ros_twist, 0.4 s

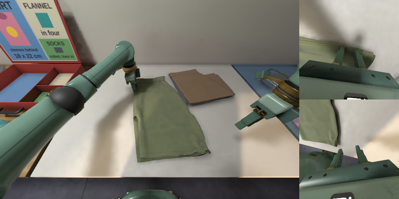R 370 -312 131, -9 24 -97, 33 -91 -26, 40. L 655 86 25, 0 -9 -100, 100 6 -1, 29. Base. Head 0 50. Camera 207 0 448, 64 0 -76, 0 -100 0

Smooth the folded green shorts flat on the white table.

right_twist: {linear: {x: 0.000, y: 0.000, z: 0.000}, angular: {x: 0.00, y: 0.00, z: 0.00}}
right_gripper: {position: 0.040}
left_twist: {linear: {x: -0.002, y: -0.001, z: -0.012}, angular: {x: 0.00, y: 0.00, z: 0.00}}
left_gripper: {position: 0.029}
cmd_vel: {linear: {x: 0.000, y: 0.000}, angular: {z: 0.000}}
head: {pan: 0.00, tilt: 0.00}
